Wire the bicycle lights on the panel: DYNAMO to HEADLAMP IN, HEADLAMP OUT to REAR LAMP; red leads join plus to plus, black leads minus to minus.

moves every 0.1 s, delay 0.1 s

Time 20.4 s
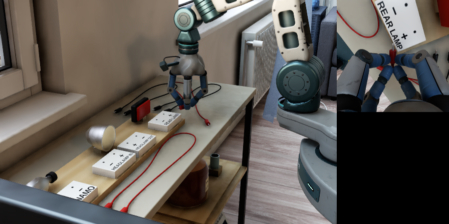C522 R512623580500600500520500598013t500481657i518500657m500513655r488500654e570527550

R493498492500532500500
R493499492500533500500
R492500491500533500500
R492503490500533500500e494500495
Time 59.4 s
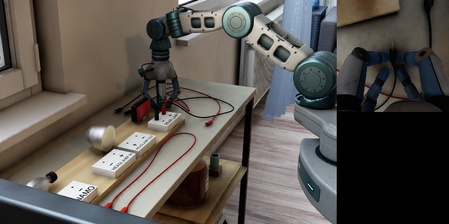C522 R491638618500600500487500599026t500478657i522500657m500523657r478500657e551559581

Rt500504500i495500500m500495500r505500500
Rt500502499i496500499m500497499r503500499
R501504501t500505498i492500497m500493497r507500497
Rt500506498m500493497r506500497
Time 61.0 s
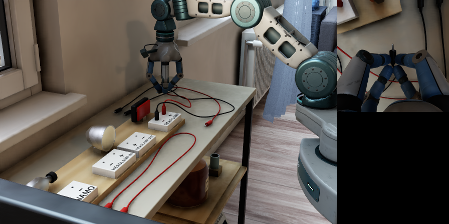C522 R498618613500600500500500600011t500482658i518500658m500513655r488500655e560548576

R535472465500518500500
R532478457499520500500
R526483451499522499500e535480477
R515489446499523499500e525485477
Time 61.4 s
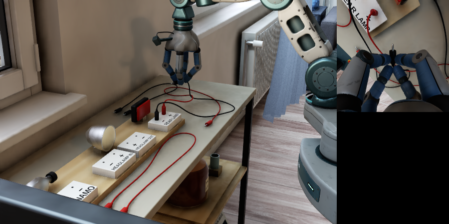C522 R511608596500600501529499596011t500482658i518500658m500513655r488500655e577536566

R505494443499524499500
R493500441499524500500
R485504442499524500500
R480507445499523500500
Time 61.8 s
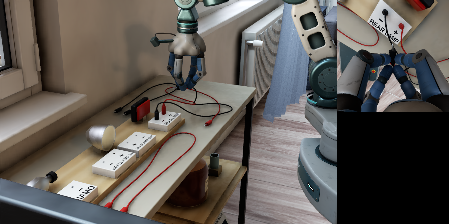C522 R510607575499600501556500583011t500482658i518500658m500513655r488500655e580532559

R476509447499523499500
R473512449499522499500
R472513451500521500500e473508484
R473515456500518501500e474510485
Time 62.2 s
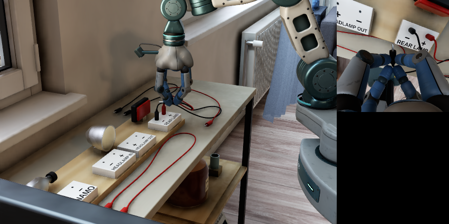C522 R500612553501600500580499560011t500482658i518500658m500513655r488500655e572532551

R476515462500515501500
R480516469499512500500
R484517475499509500500
R487516482500506501500
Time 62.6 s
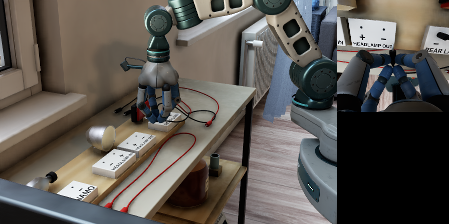C522 R490618537501600500591499542011t500482658i518500658m500513655r488500655e561536545

R491516487500505501500
R494515491500504501500
R497514496500503500500
R499508498
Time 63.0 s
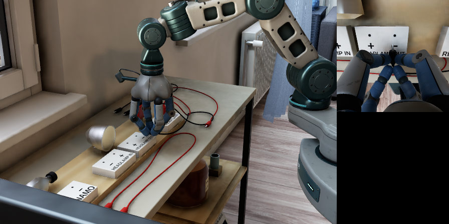C522 R487626532500600500594500535011t500482658i518500658m500513655r488500655e555539542

R500503499
hold
hold
R500502500
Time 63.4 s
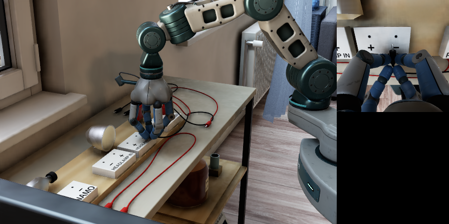C522 R487626532500600500594500534011t500482658i518500658m500513655r488500655e554539542

R500504501t500504498i494500497m500500501r500500501
R500504501t500503499i495500498m500502501r498500501
R500503500t500501499i498500499m500504502r495500502
R500502500t500499500i501500500m500506502r494500502
